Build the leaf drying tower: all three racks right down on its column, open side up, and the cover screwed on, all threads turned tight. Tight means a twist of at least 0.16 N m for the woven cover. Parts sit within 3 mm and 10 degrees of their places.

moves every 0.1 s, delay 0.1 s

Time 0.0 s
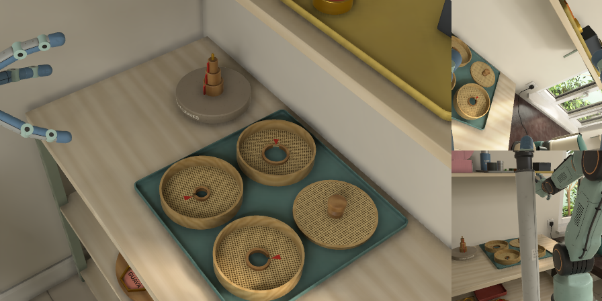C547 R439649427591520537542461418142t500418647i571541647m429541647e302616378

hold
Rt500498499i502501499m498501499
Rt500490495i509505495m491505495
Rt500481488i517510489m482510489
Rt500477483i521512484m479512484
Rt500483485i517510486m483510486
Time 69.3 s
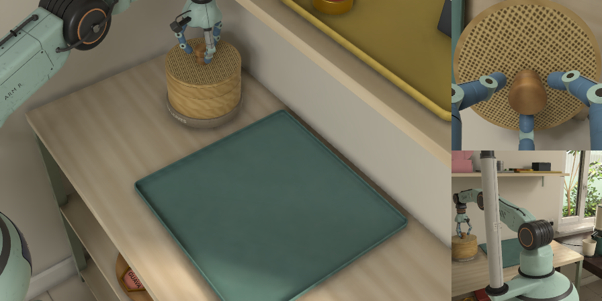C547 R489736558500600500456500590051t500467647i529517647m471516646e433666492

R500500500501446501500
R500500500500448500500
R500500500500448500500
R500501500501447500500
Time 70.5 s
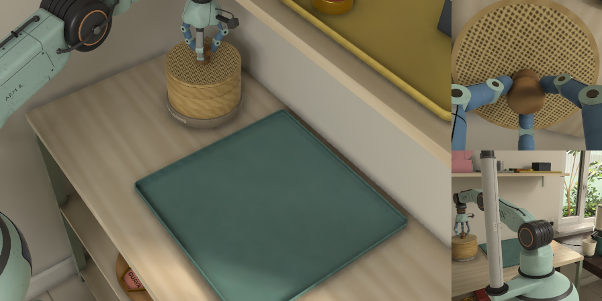C547 R489736558500600500408500461035t500474646i521512646m477513646e433667492

R500500500500512500500t500524488i473484483m529484482
R500500500500524500500
R500500500499537500500i472485483
R500500500499546500500m527482482
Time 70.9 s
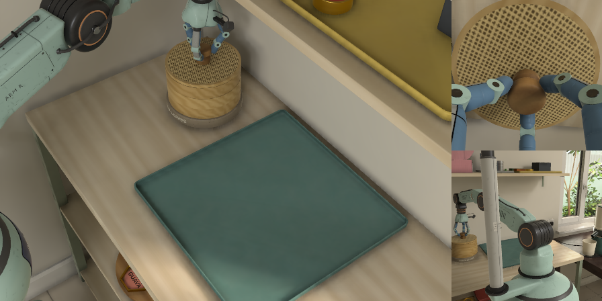C547 R489736558499600500401500485035t500475646i522511646m478514646e434667492

R500500500499550500500
R500500499500550500500t500527486i467484479m530479479
R500500499500551499500t500530483i464482474m534477474
R500500500499552500500t500533481i461480471m537476471
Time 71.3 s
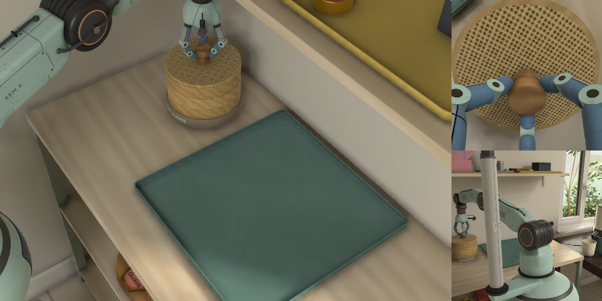C547 R489736558500600501417499556035t500475646i522512646m478514646e433666492

R500500500499552500500i462480471m537476470
R500500500499551500500
R500500500499551500500
R500500500499551500500
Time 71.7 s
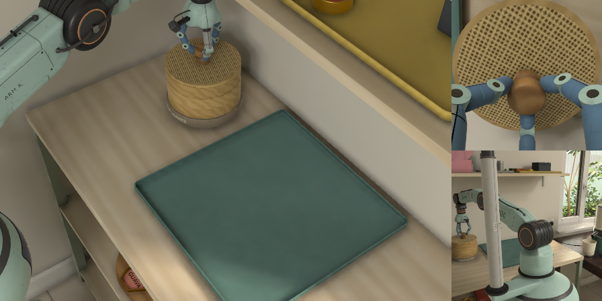C547 R489736558500600500479500598034t500475646i522512646m478514646e433666492

R500500499499552500500
R501500499500551500500
R501500499499552500500
R500500499499551500500
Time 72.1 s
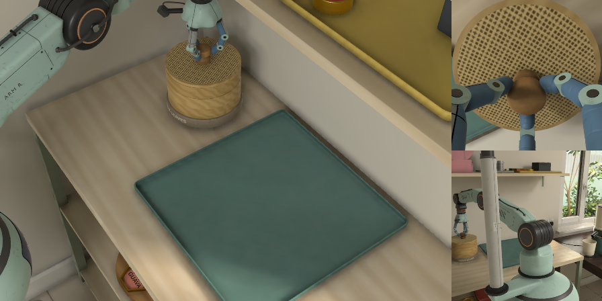C547 R489736558500600501554499584034t500475646i522512646m478514646e433665492

R500500499499551500500i461481471m536475471
R500500499499551500500
R500500499499552500500
R500500499499551500500
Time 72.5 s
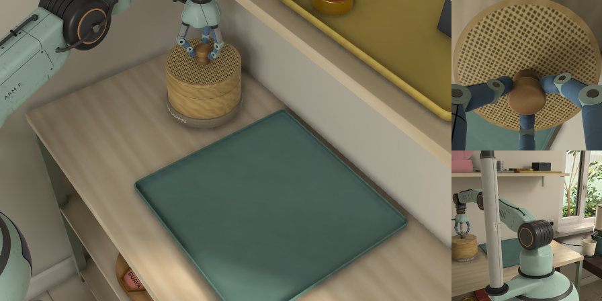C547 R489736559500600500597500523034t500475646i522512646m478513646e433666492

R500500498499551500500
R500500498499548500500
R500500498499539500500
R500500498500529500500
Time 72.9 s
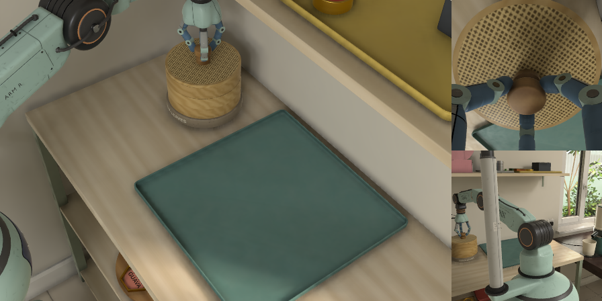C547 R489736559501600500588499452034t500475646i522512646m478513646e433666492

R500500498500524500500
R500500498499523501500i460483471m535474471
R500500499499524501500
R500500499500524500500
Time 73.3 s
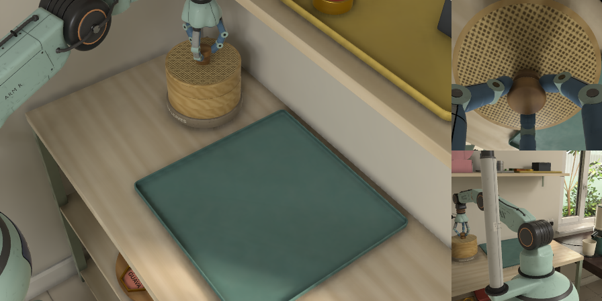C547 R489736558500600500565500424034t500475646i522511646m479514646e433666492

R500500499500523500500
R500500499499523500500
R500500499499524500500i458486471m533471470
R500500498500523500500
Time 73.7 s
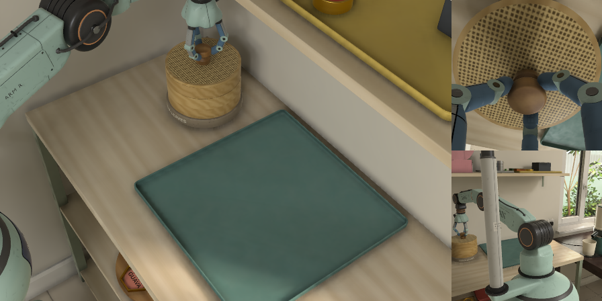C547 R489736559501600500535500406034t500476646i524507646m482518645e433666492

R500500500500495500500i456491471m529466470
Ri457494472m529463469
hold
hold
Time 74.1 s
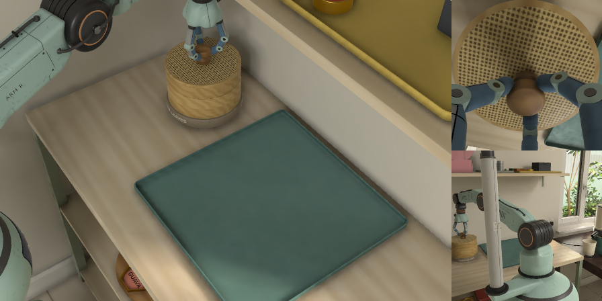C547 R490736559501600500535500406033t500476645i521507645m479517646e433667492

Ri459493473m532464469
R499499500500500500500
hold
Ri459494473m531463468
hold
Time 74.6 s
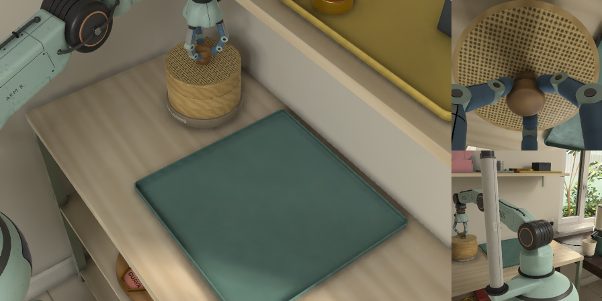C547 R490736559501600500535500406033t500476645i521508645m478517646e433667492

R500500500t501532482i459496474m531462468
hold
hold
R499500500
R500500500500500500500t501532481i460497474m531461467
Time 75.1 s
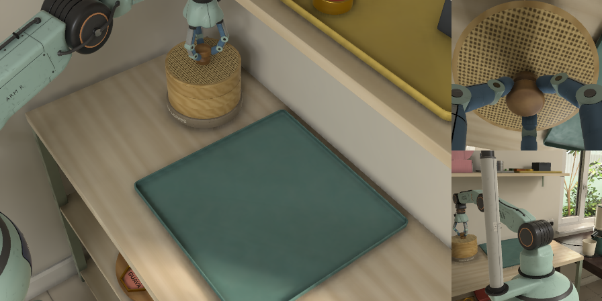C547 R490736559501600500536500407033t500476645i520508645m478517646e434668493

hold
Rt501532482i460498475
hold
hold
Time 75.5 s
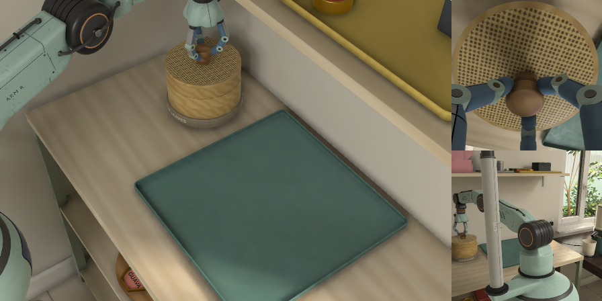C547 R490736559501600500537500407033t500476645i519510645m477516646e434669493

R498501500500501500500t500518492i487489493m523479485
R497501500500499500500t500502499i518488507m501503500
R497501501499498500500t500500499i522491508m498504500
R497499501499497500500t500502499i519490507m499503501
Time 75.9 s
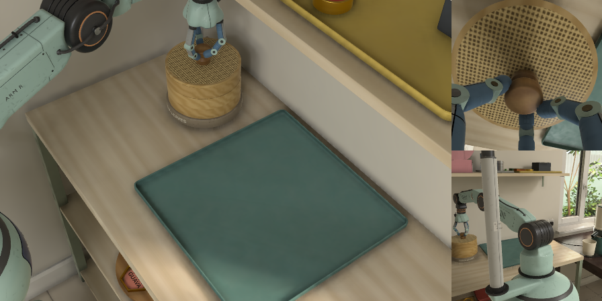C547 R490736558500600500538500407035t500472646i499523638m477513646e433666492

R499492501500498500500t500501499i511492502m497503500
R499484500t500498499i505496500m496503500
R499484491502500498500t500485500i517505500m488506500
R499490480504500495500t500486501i518506501m489504501
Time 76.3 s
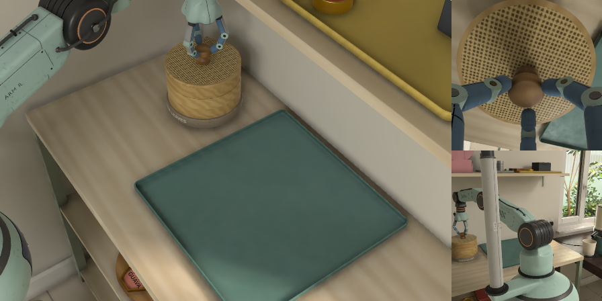C547 R489732558501600500540500408040t500472645i520515645m475517646e433665492

R499494468506500492500i514505501
R499497459508500491500i506502501
R498499451508500490500
R498501444509500489500t500499500
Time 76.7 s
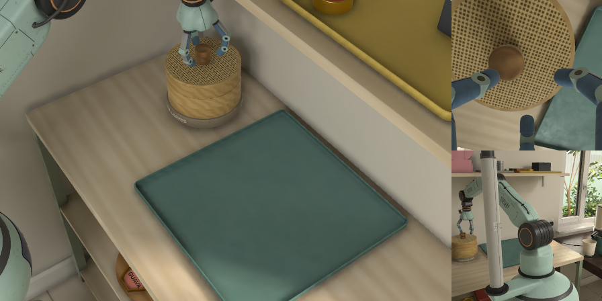C547 R490729547511599509540504408067t500459646i536521646m464521647e428639480

R498502445509500489500
R498502450509500488500
R498502460507500490500
R498501472504500494500
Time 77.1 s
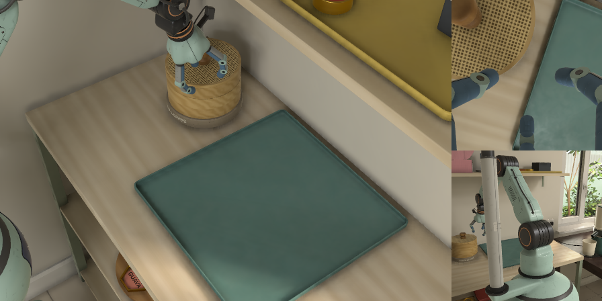C547 R490729524528593523541509409069t500458646i537521647m464521647e420619463

R499501483502500497500
R500501492
hold
hold
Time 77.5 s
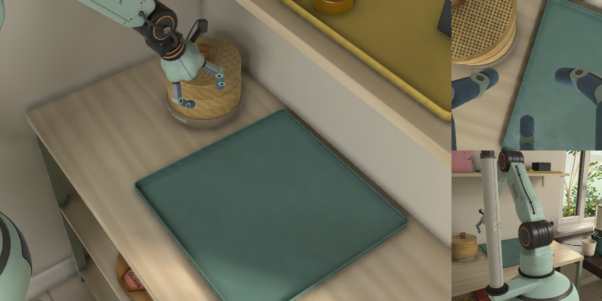C547 R489729516534590527542511410069t500458646i537521647m464521647e417615458

hold
hold
hold
hold
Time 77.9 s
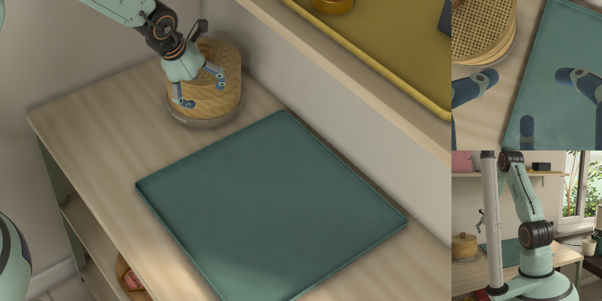C547 R489729516534590527542511410069t500458646i537521647m464521647e417615458

hold
hold
hold
hold
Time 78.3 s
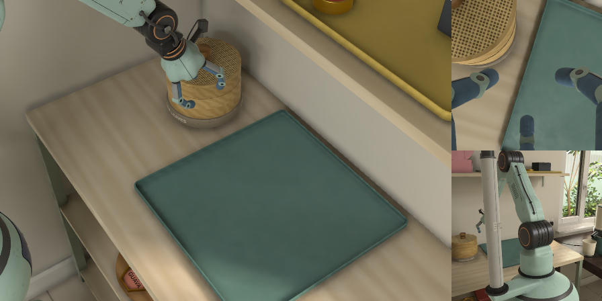C547 R489729516534590527542511410069t500458646i537521647m464521647e417615458

done
